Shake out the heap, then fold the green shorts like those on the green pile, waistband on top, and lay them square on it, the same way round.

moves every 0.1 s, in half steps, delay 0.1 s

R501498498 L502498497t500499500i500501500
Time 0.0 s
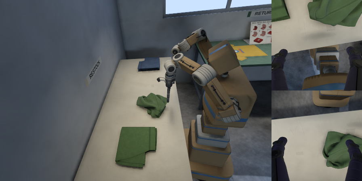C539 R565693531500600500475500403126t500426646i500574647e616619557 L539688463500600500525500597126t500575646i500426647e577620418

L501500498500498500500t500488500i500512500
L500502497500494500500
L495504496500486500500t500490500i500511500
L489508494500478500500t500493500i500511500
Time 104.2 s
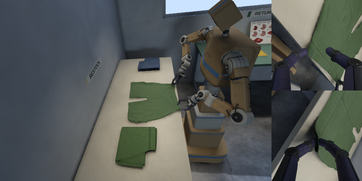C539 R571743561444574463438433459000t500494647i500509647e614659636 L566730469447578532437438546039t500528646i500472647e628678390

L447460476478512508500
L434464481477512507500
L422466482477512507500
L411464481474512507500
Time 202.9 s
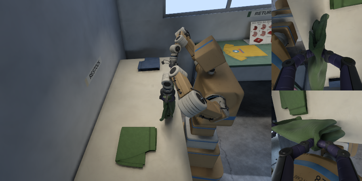C539 R546675491477586454520551584000t500489644i500506643e586619574 L533682438506596526403500523004t500511643i500491644e546619366

R501496493501500498500 L500498490503502500500 B506538514
L500498490 B507548517
B508557520
B508560521
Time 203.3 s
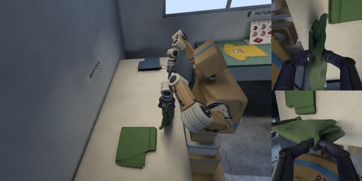C539 R538675470480586453517550585000t500489644i500506643e576619557 L528682417505596527402500520004t500511643i500491644e544620348

B508563523
B508560522
B508556520
B507547517
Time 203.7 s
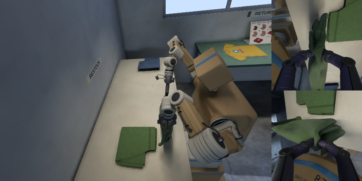C539 R530675439483586452511550586000t500489644i500506643e562619530 L523682385503596528401500513004t500511643i500491644e544619319

B506539514
L503496505 B504526509
B502513505
hold
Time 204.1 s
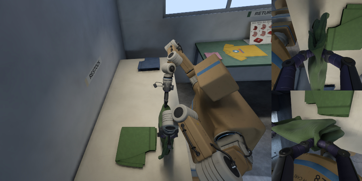C539 R526675422485586452508550586000t500489644i500506643e554619512 L521682368503596528400500510004t500511643i500491644e544619300

hold
hold
hold
hold
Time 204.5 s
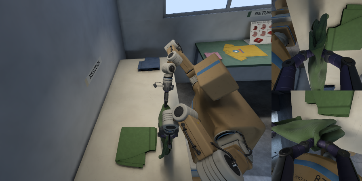C539 R526675423485586451508550586000t500489644i500506643e553619511 L521682369502596527400500509004t500511643i500491644e544619299

hold
hold
hold
hold
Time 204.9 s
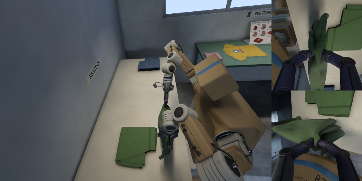C539 R526675422485586451508550586000t500489644i500506643e553619510 L521682368502596528400500509004t500511643i500491644e544620299

hold
hold
hold
hold
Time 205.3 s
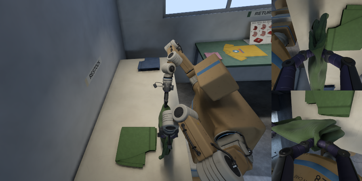C539 R526675423485586451508550586000t500489644i500506643e553619511 L521682368502596528400500509004t500511643i500491644e544620299

hold
hold
R499502502 L499502502
R493508502502500501500 L493508502
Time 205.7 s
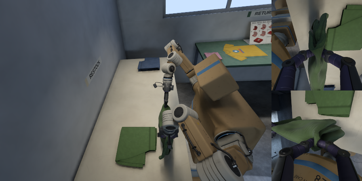C539 R526675423485586451508550586000t500489644i500506643e553619511 L521682368502596528400500509004t500511643i500491644e544620299

R482516504502502504500 L482516504499500502500
R475524506503504505500 L473524505
R468532508503504505500 L468530508499500502500
R464536507505504507500 L463534509498498503500
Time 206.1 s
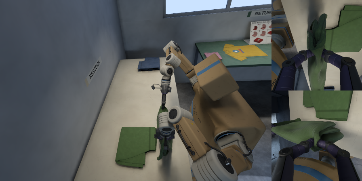C539 R521680424482587453508549587000t500489644i500506643e551620510 L516687369502596527400499510004t500511643i500491644e541621301

R461536508505504507500 L463536509
R461536508504504508500 L463536509
R461536508504504508500 L461536508499500504500
R461536508504504508500 L462534506
